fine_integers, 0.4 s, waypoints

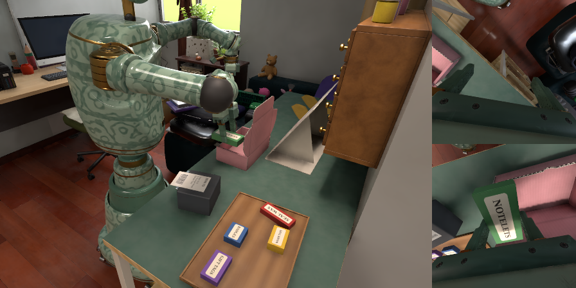R 419 -100 127, 16 -12 -98, 57 82 -1, 57. L 438 263 197, 0 0 -100, 0 100 0, 110. Base. Camera 348 -989 629, 2 86 -52, 100 -1 2
41940,-9974,12740,8738,28114,-1038,5662,43758,26309,19720,15,-31412,-11,11000,0,0,0

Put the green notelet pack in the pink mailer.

51484,1096,10785,8660,28114,-881,4694,43751,26313,19712,3,-31413,1,11000,4,2,1
